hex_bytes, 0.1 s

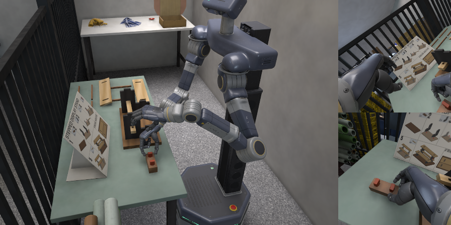R -88 863 968, 11 88 -46, -97 1 -23, 23, tips 15 21 124, 15 73 126, 6 43 75, -10 40 66, -21 39 60. L -109 646 897, -52 84 15, 81 54 -23, 46, tips 15 -15 125, 21 -79 126, 4 -74 124, -13 -76 121, -28 -79 109. Base. Camera 916, 0 55 84, 100 0 0

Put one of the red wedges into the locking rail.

800800800800800800C3480080080080080080080080080080080080080080080080080080080080080057480086C7ED7E779B7E880885D73080E8A06FC8288E0740800800800
